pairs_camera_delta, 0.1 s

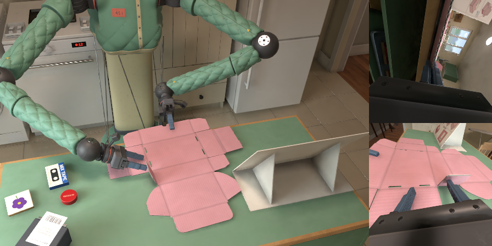R -164 152 1433, 90 26 34, 25 34 -91, 79. L -55 21 1614, 19 81 -55, 8 -57 -82, 3. Base. Camera 1092, 3 -75 -66

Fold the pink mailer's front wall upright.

R: position x=-2 y=-14 z=+11 rotation rx=-5.0 ry=+0.3 rz=-4.0 grip=+1 | L: position x=+0 y=+1 z=+0 rotation rx=+0.6 ry=+0.4 rz=+0.0 grip=-3 | base forward=+0 left=+0 turn_left=+0.0
